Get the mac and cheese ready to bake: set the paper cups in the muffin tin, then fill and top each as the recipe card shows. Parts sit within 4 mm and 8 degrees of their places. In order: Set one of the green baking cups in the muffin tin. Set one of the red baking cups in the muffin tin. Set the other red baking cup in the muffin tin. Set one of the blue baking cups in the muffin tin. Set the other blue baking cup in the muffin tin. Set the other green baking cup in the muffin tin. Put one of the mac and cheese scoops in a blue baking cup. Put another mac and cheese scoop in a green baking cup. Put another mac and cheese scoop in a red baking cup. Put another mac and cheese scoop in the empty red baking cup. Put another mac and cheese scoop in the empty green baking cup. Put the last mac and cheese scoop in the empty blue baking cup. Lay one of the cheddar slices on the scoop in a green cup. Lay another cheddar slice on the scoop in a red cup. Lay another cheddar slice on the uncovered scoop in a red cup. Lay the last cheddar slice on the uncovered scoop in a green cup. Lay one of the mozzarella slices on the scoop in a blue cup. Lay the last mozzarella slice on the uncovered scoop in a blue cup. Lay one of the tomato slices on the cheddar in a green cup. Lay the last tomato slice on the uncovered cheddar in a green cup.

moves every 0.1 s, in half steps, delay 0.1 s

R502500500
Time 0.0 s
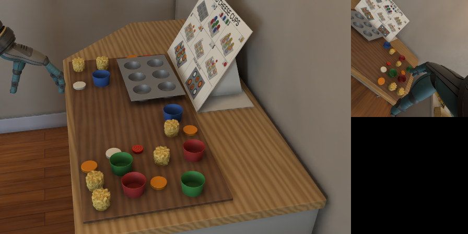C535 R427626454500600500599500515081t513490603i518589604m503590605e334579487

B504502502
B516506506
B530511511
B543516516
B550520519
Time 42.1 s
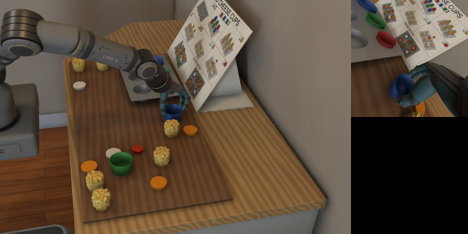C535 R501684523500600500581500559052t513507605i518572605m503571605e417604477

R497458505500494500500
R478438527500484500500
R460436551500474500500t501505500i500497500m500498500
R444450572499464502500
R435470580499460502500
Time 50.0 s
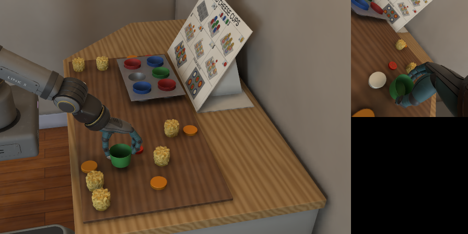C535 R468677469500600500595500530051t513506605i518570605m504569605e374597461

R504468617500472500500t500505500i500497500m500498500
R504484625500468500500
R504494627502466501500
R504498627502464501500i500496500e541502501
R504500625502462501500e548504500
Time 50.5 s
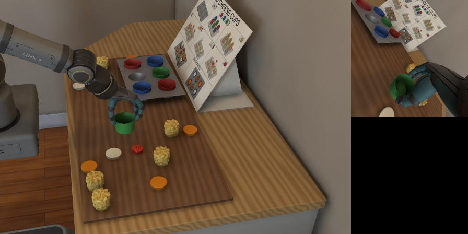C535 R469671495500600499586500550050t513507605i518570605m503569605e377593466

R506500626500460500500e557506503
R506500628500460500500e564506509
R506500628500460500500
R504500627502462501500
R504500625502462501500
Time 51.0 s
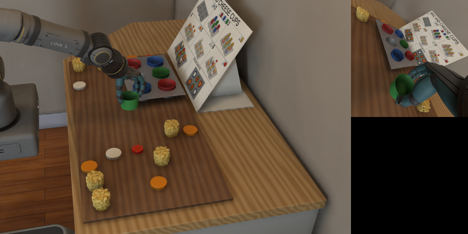C535 R470671523500600499567501574050t513507605i518569606m503569605e389593468

R504500625502462501500
R504500625500464500500
R504500625501468498500
R504500619501472498500
R504500611502476499500
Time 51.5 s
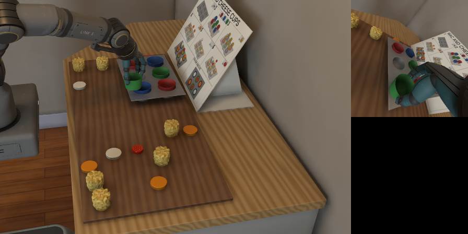C535 R471671551500600499545501589050t513507605i518569606m503569605e407596475

R503504598502482501500
R503508583502488501500t501505500
R503512567
R503514552
R501516533
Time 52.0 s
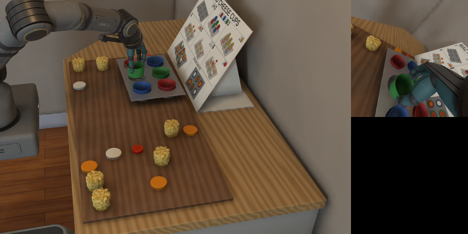C535 R471673571499600500535501594050t513507605i518569606m503568605e418600487

R501516519
R500510506
hold
hold
hold
R501514498
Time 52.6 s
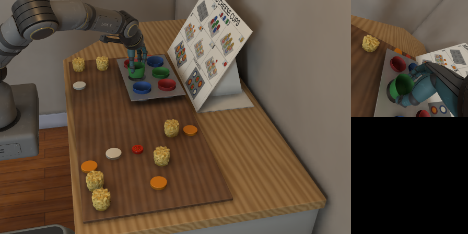C535 R471676574500600500535500594050t513507605i518569606m503568605e420600491

R501528498
R501534498
R501530498t501504500i500498500
R501522498t500501500i500499500m500499500
R500514500t500499500i500501500m500501500
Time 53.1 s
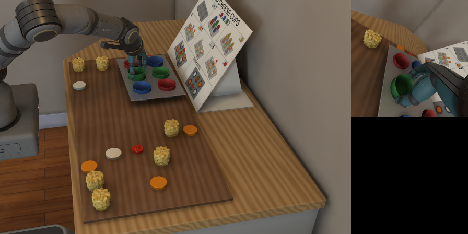C535 R472681574500600500535500594050t513507605i518570606m503568605e422602491

R500506500t500499500i500501500m500502500
Rt500498500i500502500m500503500
Rt500497500i500503500m500503500
Rt500494500i500506500m500507500
Ri500506500m500508500
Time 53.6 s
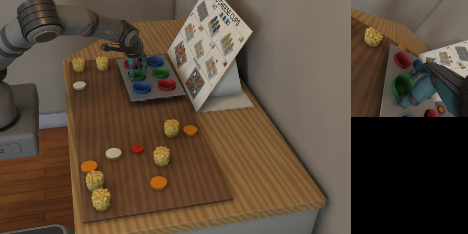C535 R472683574500600500535500594056t513504605i518573606m503572605e423603491

Rt500497500i500505500m500506500
hold
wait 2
R498482499
R492464506
R469456525500498500500
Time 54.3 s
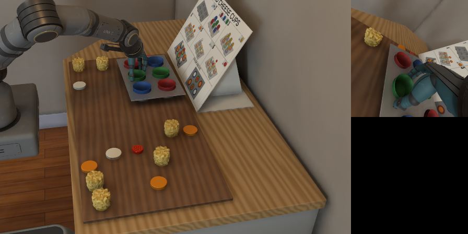C535 R472682574500600500535500594067t513500605i518579606m503579605e422602491

R440460546t500502500i500499500m500497500e473466524
R417472563500496500500t500505500i500496500m500495500e469462537
R409484571500496500500e469464546
R412494568500496500500t499504500i500496500m500496500
R419500563500496500500t500501500i500501500m500499500
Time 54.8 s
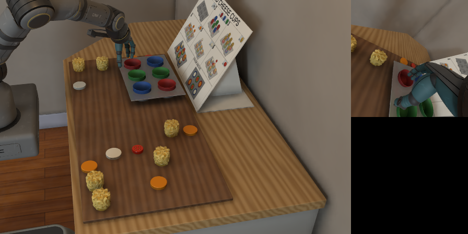C535 R459674584500600500533500594059t513503605i518575606m503575605e416595497

R428502553500496500500t500506500i500498500m500498500
R438502548t500501500i500501500m500499500
R450504539t500504500i500497500m500498500
R461504531t500499500i500498500m500500499
R474506520
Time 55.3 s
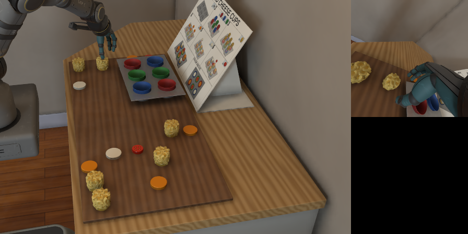C535 R443675596500600500531500595054t513507605i518574606m503572606e411590507

R482508512m500501500
hold
hold
R500500500
hold
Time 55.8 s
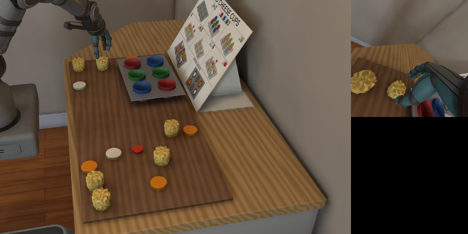C535 R439676599500600500531500595054t513506605i518572606m503573605e409589511

hold
R502514499
R503528497
R501534498
R501528498t500502500i500499500m500497500
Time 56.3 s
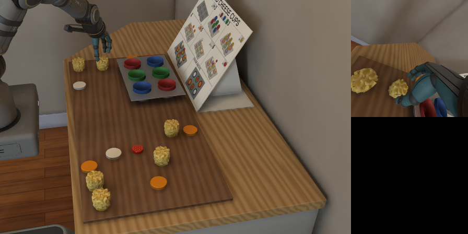C535 R439679599500600500531500595054t513506605i518572606m503573605e410590512

R501518498t500508500i500493500m500492500
R501510498t500511500i500489500m500488500
Rt500511500i500489500m500488500
Rt500501500i500499500m500499500
Rt500504499i500498499m500501499
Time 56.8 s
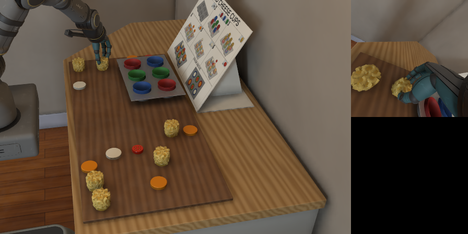C535 R439683599500600500531500595037t513514605i518564606m503563605e411590514

Rt500506499
Rt500508499i500495499m500497499
hold
Rt501506499
Ri500495499
hold
R502496499
R502478499
R511456499500498500500
R542438499
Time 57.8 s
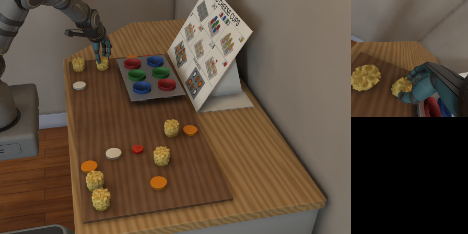C535 R439682599500600500531500595035t513515604i518563605m503562605e411590513

R577434500
R608448499
R625466498
R629486497500498500500
R625496498
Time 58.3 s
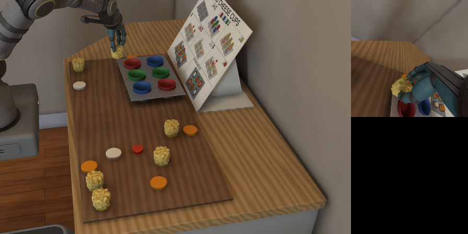C535 R456670599500600500530500595035t513515604i518563605m503562605e418596508

R610502498
R596502498
R577504498
R563504498
R544506499
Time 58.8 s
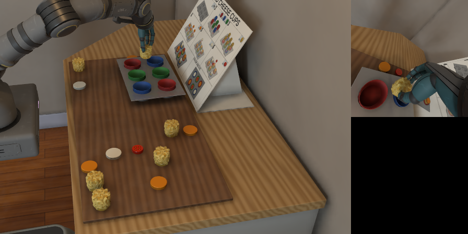C535 R479670599500600499529501596035t513515604i518563605m503562605e429609511

R530508497
hold
hold
hold
hold
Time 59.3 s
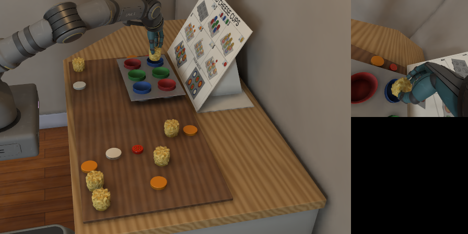C535 R486672599500600499529501596035t513515604i518563605m503562605e431613513

hold
hold
R501498498
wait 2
R500514500
R498532499e510518494
R498540499e512522495
R501536498502498501500t500505499i499497500e509518496
R500524500t500502500i500499500m500499500e506510500
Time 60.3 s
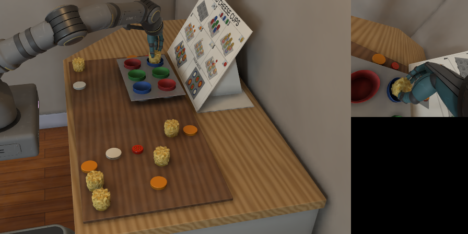C535 R486676599500600499529501596035t513515604i518563605m503562605e433615513

R500516500t500499500i500501500m500501500
R501506498500500500500t500499500m500502500
R501502498t500498500i500502500m500502500
Rt500496500i500504500m500505500
Rt500496500
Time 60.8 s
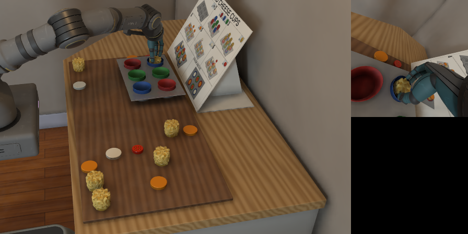C535 R486680599500600500528500596038t513514604i518565605m503564605e433617513

Ri500503500m500504500
hold
hold
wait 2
R494482498
R482468497
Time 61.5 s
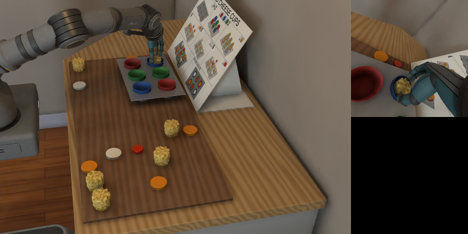C535 R486680599500600500528500596046t513510604i518569605m503569605e433617513

R449462497500498500500
R412472495500496500500t500497500i500502500m500502500
R386484493500494500500t500496500i500504500m500504500
R376492492500492500500
R374496492499492502500
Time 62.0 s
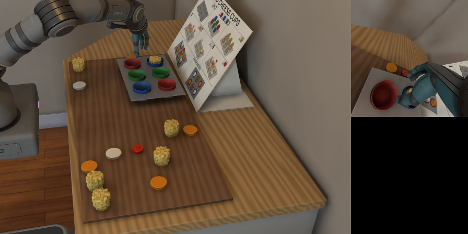C535 R470674598501600500526500597052t513507604i518571605m503572605e428607508

R374498492499490502500
R376500492499490502500
R378500493499490502500
R384500494499492502500e448460494
R392500494499494502500e449464497
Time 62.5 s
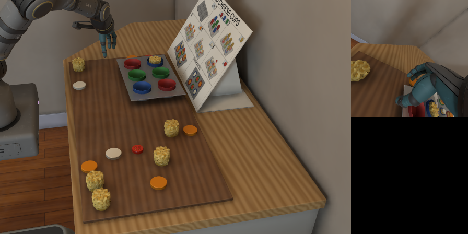C535 R442674597500600500519500598054t513506604i518573605m503573605e416594505

R405502493499494502500e454470500
R417504495e458474503
R433506495
R447508496
R464508497
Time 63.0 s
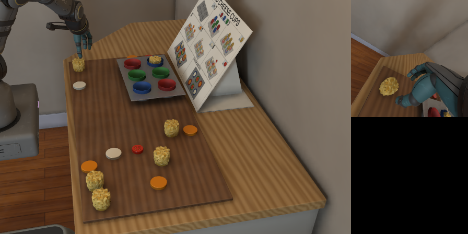C535 R423674596500600500516500599054t513506604i518573605m503573605e405586505

R478510498
R490506499
hold
hold
hold
R502514499
